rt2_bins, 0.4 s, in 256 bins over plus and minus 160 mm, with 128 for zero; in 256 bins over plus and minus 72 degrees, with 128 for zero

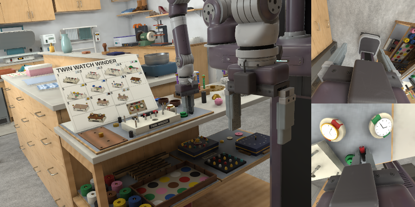R 24 -431 26, 0 1 -100, -99 15 0, 18. L 405 175 195, 0 0 -100, 0 -100 0, 94. Base. Camera 842 469 401, -56 -79 -26, -79 60 -10

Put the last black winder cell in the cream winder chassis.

0 128 128 127 127 128 128 255 128 128 128 128 128 128 0 128 128 128
